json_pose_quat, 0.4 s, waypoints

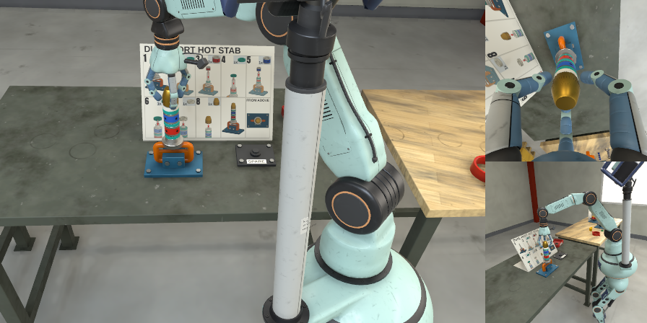R 515 194 240, 0 0 -100, -32 95 0, 49, tips 0 -33 146, 28 16 147, -28 16 147. Base. Camera -403 528 849, 65 -40 -65, -49 -87 6
{"arm": {"position": [0.515, 0.194, 0.240], "rotation": [0.000, -0.164, 0.986, 0.001], "gripper": 0.049, "thumb": [0.000, -0.033, 0.146], "index": [0.028, 0.016, 0.147], "middle": [-0.028, 0.016, 0.147]}, "base": [0.000, 0.000, 0.000]}

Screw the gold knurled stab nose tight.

{"arm": {"rotation": [0.000, -0.152, 0.988, 0.001], "gripper": 0.037, "thumb": [0.000, -0.028, 0.146], "index": [0.023, 0.013, 0.147], "middle": [-0.023, 0.013, 0.147]}}
